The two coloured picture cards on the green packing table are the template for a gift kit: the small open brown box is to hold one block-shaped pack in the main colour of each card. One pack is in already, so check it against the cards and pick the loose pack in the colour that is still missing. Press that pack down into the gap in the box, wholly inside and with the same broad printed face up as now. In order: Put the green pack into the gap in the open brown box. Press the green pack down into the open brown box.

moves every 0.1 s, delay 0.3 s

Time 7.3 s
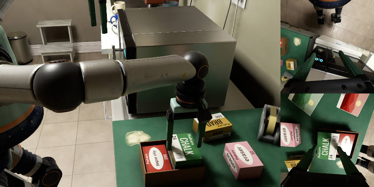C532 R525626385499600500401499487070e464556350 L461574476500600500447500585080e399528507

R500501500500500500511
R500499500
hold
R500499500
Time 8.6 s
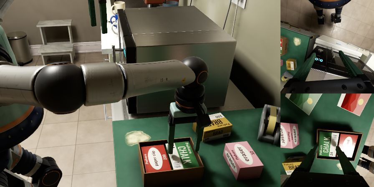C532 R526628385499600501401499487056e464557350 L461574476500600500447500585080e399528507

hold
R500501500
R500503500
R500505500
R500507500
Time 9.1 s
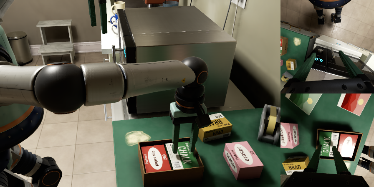C532 R526628385499600501401499487036e464557350 L461574476500600500447500585080e399528507

R500507500
R500506500
R500504500
hold
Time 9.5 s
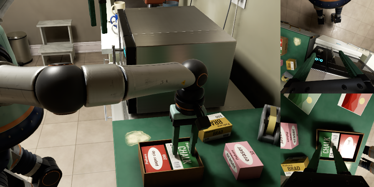C532 R526630385499600501401499487036e465558350 L461574476500600500447500585080e399528507

hold
R499498500
R499493500
R500484500
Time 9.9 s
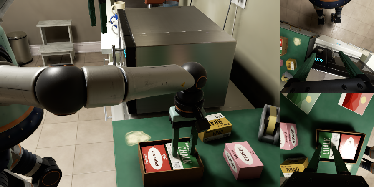C532 R526631385499600501401499487036e465558350 L461574476500600500447500585080e399528507

R500474500500500500540
R499465500500500500540
R498459501500500500539
R497457501
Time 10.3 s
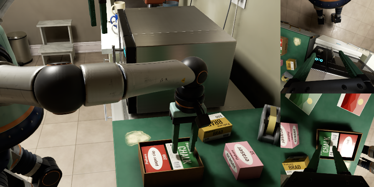C532 R525627385499600501401499487037e464557350 L461574476500600500447500585080e399528507

R496458500
R496464500
R496472500
R498481500
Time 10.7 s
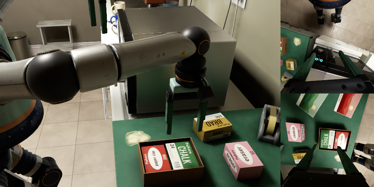C532 R524609385499600501401499487073e462552350 L461574476500600500447500585080e399528507

R499489500
R500495500
hold
R500500500
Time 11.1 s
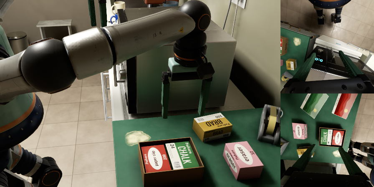C532 R523598385499600501401499487080e461548351 L461574476500600500447500585080e399528507

hold
hold
hold
hold
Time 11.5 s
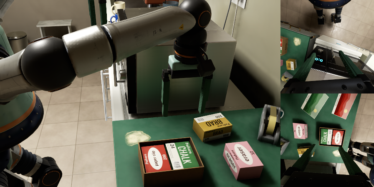C532 R523597385499600501401499487080e461547352 L461574476500600500447500585080e399528507

hold
hold
hold
hold
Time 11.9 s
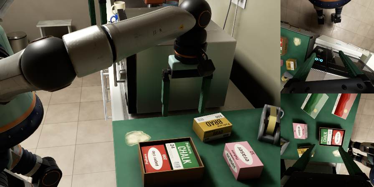C532 R523597385499600501401499487080e461547352 L461574476500600500447500585080e399528507

done
